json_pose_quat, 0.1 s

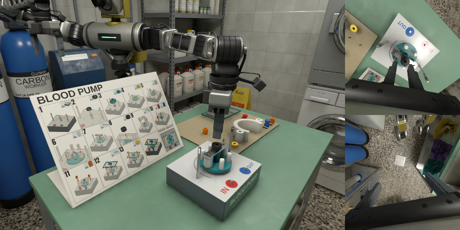R 296 -172 314, 0 0 -100, 0 100 0, 110. L 500 550 172, 0 0 -100, 100 -3 0, 27. Base. Camera 1026 580 440, -88 -26 -40, -29 96 1
{"right": {"position": [0.296, -0.172, 0.314], "rotation": [0.001, 0.001, 1.000, 0.000], "gripper": 0.110}, "left": {"position": [0.500, 0.550, 0.172], "rotation": [0.001, 0.718, 0.696, -0.001], "gripper": 0.027}, "base": [0.000, 0.000, 0.000]}

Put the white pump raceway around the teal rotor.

{"right": {"position": [0.295, -0.172, 0.314]}, "left": {"position": [0.462, 0.543, 0.180], "rotation": [0.001, 0.677, 0.736, -0.001]}}
